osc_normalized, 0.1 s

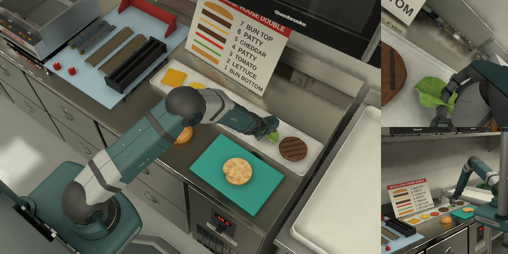R 689 -191 9, 3 -1 -100, 95 -31 3, 0, tips 17 31 106, 21 45 105, 6 43 64. Base. Camera -46 -446 1207, 42 35 -84, 61 -79 -3

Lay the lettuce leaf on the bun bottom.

[0.000, 0.000, 0.066, 0.000, 0.000, 0.000, 1.00, 0.000, 0.000, 0.000, 0.000, 0.000, 0.000, 0.000, 0.000, 0.000, 0.000, 0.000, 0.000]
